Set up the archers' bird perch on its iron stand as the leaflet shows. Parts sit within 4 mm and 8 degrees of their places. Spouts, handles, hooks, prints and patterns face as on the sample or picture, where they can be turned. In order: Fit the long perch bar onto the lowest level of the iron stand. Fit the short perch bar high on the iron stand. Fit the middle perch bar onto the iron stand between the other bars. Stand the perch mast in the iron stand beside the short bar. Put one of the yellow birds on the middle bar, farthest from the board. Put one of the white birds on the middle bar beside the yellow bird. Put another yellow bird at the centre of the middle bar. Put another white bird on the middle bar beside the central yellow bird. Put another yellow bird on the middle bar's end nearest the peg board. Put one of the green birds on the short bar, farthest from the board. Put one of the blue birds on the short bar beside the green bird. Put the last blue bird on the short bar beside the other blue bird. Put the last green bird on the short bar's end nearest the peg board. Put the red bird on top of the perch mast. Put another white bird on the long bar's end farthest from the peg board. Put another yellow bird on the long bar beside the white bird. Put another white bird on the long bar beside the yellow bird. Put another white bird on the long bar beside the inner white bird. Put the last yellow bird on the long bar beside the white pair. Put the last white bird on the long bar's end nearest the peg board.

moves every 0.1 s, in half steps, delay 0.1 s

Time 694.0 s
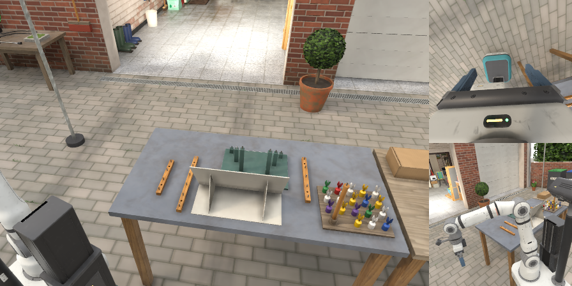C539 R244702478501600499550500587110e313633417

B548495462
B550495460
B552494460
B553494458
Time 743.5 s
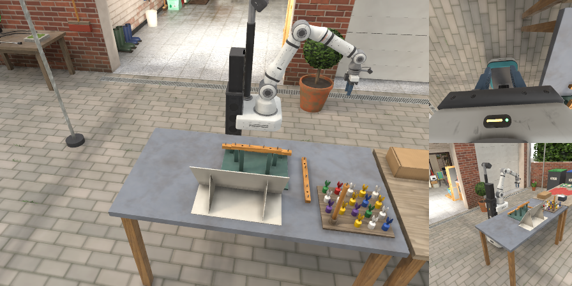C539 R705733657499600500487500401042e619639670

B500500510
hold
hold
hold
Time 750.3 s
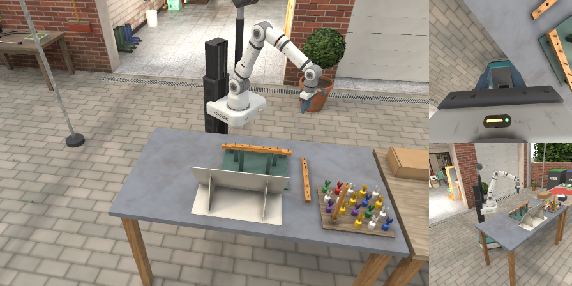C539 R629733611499600501435500424042e565639669

B493501612
R502500500500498500500 B493501617
B493502619
B495506613
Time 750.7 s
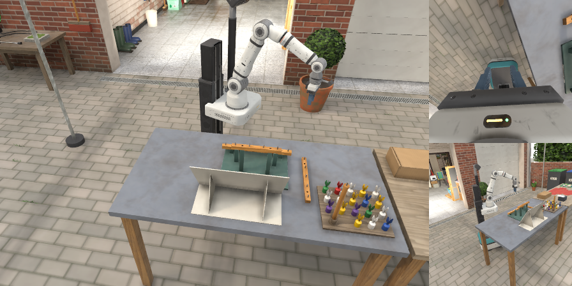C539 R642732637499600500454500411042e568639680

B493505607
B492505600
B493509586
B493509576
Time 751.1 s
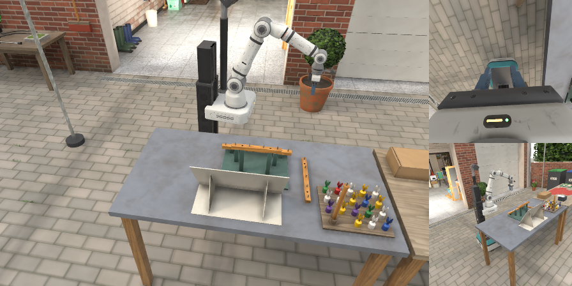C539 R653733667499600500475500403042e569639690

B494509568
R496498496 B496511554
B497512538
R500502496500502500500
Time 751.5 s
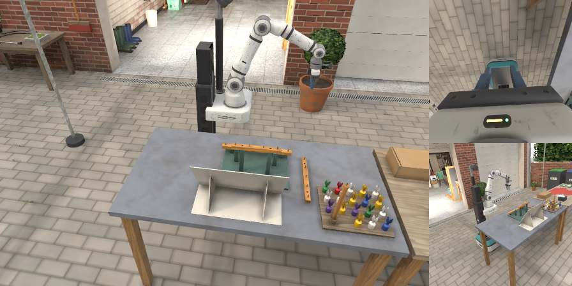C539 R655733682499600500487500401042e569639695

hold
R502500498
hold
hold
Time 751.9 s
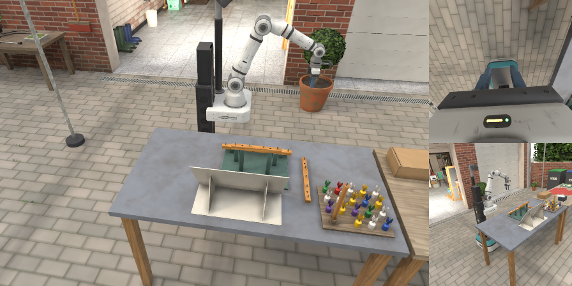C539 R655733683499600500487500401042e569639695

hold
hold
hold
hold
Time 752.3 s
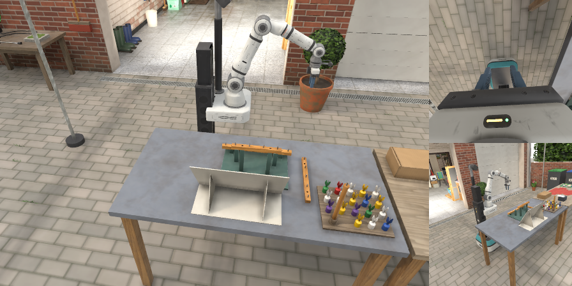C539 R654733683499600500487500401042e569639695

B501500500
B505500500
B511500501
B518500501
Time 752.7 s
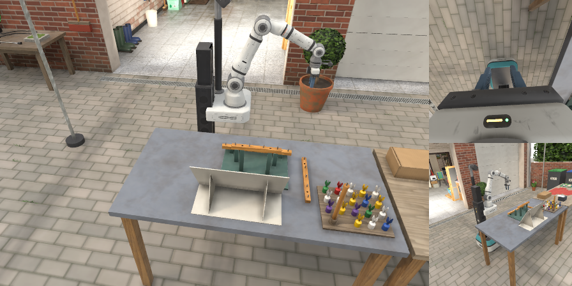C539 R655732683499600500488500401042e570639695

B524500500
B529500499
B534500498
B539500498
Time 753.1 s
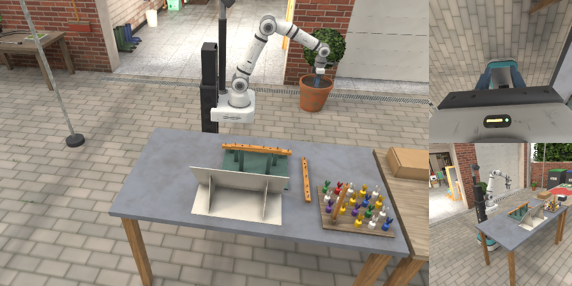C539 R667733684499600500489500401042e581639695

B543500499
B547500501
B550500502
B553500503
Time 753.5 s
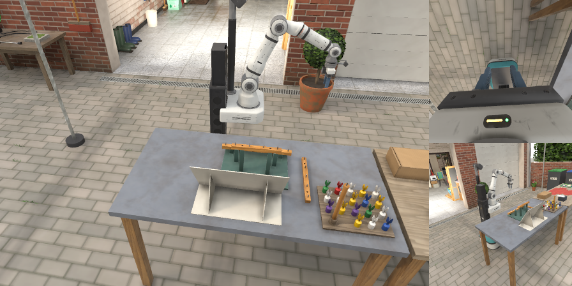C539 R683733682499600500489500401042e600639693

B555500504
B557500504
B558501505
B558501505
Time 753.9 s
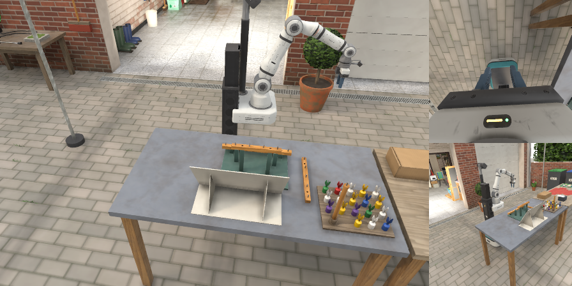C539 R708733681499600500491500400042e622639691

B557501504
B556501502
B554501502
B551501501
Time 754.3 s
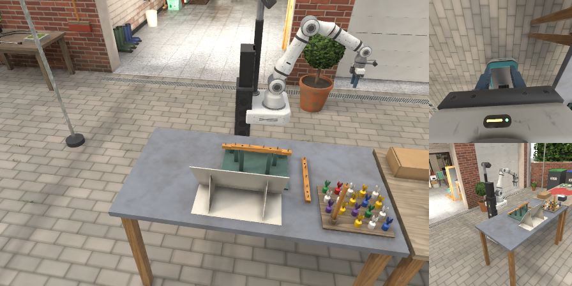C539 R728733682499600500492500400042e644639690

B548501501
B544502500
B540502499
B535502498
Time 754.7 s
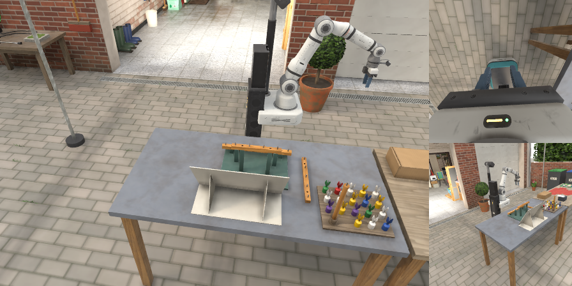C539 R749733683499600500494500400042e662639689

B530502496
B525502495
B519502494
B513502495
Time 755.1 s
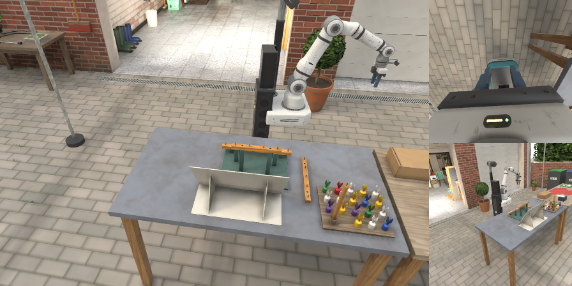C539 R758733683499600500495500400042e673639689

hold
hold
hold
hold
